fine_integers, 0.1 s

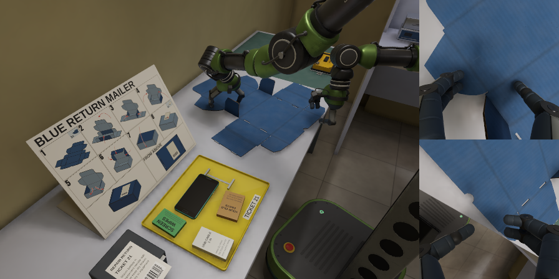R 289 -55 53, 35 -10 -93, 80 -47 36, 45, tips 0 -32 130, 12 30 130, -12 30 131. L 605 102 20, 25 -15 -96, -62 -79 -3, 87, tips 0 52 145, 12 -51 147, -12 -53 146. Base. Camera -49 808 667, 54 -52 -66, -68 -73 1
28930,-5470,5293,24587,14331,3734,4456,0,-3151,12988,1151,2997,13027,-1152,3032,13094,60543,10229,2048,28750,-10006,4391,8717,0,5209,14490,1151,-5116,14688,-1151,-5320,14563,0,0,0

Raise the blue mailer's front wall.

29174,-5362,2715,25470,14989,1580,4465,0,-3097,12992,1152,3059,13034,-1152,3041,13086,59969,10275,691,28811,-10313,4341,8655,0,5193,14566,1151,-5097,14683,-1151,-5107,14634,6,5,1
